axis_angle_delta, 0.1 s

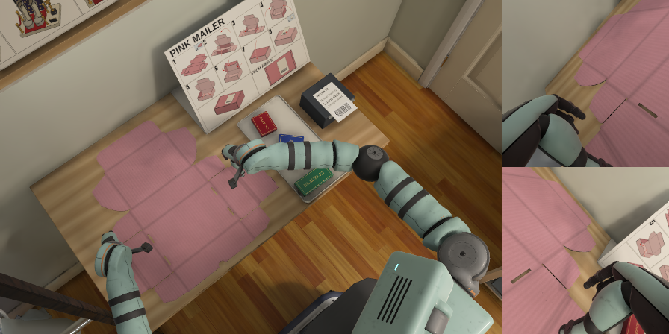R 650 -38 912, -12 0 -99, 99 -2 -12, 39, tips 13 4 106, 13 77 106, 5 36 61. L 655 350 913, -12 0 -99, -99 1 12, 49, tips 13 3 104, 13 -81 105, 5 -36 62. Base. Camera 217 257 2222, 28 -23 -93, -64 -77 0

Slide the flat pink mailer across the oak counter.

right position: 0.1 0.0 -0.1; gripper: 4.4; thumb: 0.0 -0.7 -0.1; index: 0.0 0.5 -0.1; middle: 0.0 0.0 0.2
left position: 0.1 0.0 -0.1; gripper: 4.9; thumb: 0.0 0.0 0.0; index: 0.0 0.0 0.0; middle: 0.0 0.0 0.0
base: 0.0 0.0 0.0
